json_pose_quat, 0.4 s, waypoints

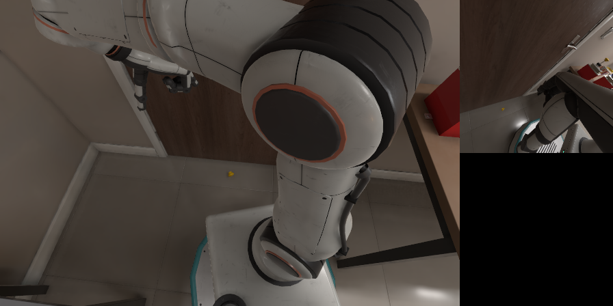R 484 229 926, -1 4 -100, 41 -91 -4, 100, tips 22 -16 175, 26 148 177, 3 63 108, -14 57 94, -30 56 85. Base. Head -10 60. Camera 6 146 1385, 49 -9 -87, -17 -98 0
{"arm": {"position": [0.484, 0.229, 0.926], "rotation": [0.021, -0.978, -0.209, -0.001], "gripper": 0.100, "thumb": [0.022, -0.016, 0.175], "index": [0.026, 0.148, 0.177], "middle": [0.003, 0.063, 0.108], "ring": [-0.014, 0.057, 0.094], "little": [-0.030, 0.056, 0.085]}, "base": [0.000, 0.000, 0.000], "head": [-0.175, 1.048]}

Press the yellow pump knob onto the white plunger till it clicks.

{"arm": {"position": [0.484, 0.228, 0.826], "gripper": 0.099, "index": [0.024, 0.149, 0.176], "middle": [0.003, 0.064, 0.109]}}
